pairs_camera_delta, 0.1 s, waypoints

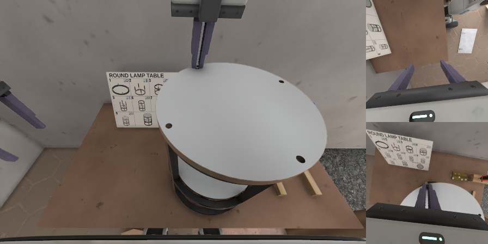R 39 -161 369, -3 43 90, 100 0 3, 8. L -421 47 367, 0 65 76, -4 76 -65, 90. Base. Head 0 50. Camera 1243, 0 -64 -77

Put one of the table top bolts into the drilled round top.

R: position x=+0 y=+0 z=+0 rotation rx=+0.0 ry=+0.2 rz=-0.1 grip=-8 | L: position x=+0 y=+0 z=+0 | base forward=+0 left=+0 turn_left=+0.0 | head pan=+0.6 tilt=+0.0
